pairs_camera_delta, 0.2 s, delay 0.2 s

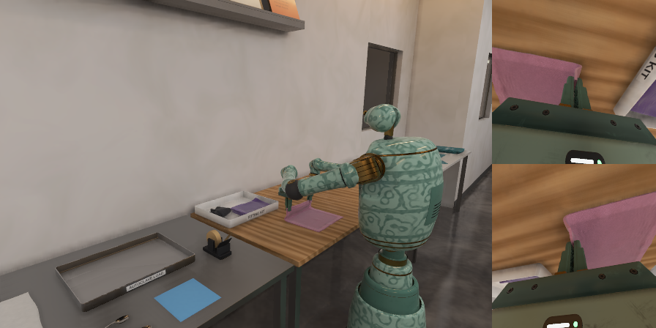R 392 211 1913, -21 98 1, 71 16 -69, 3. L 239 252 1742, 1 97 23, -71 -16 69, 4. Base. Camera 706, -1 -98 -22

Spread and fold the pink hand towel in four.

R: position x=-32 y=+31 z=+38 rotation rx=+1.1 ry=+0.0 rz=-0.2 grip=-3 | L: position x=-31 y=+31 z=+40 rotation rx=-0.2 ry=-0.1 rz=+0.4 grip=+2 | base forward=+0 left=+0 turn_left=+0.0
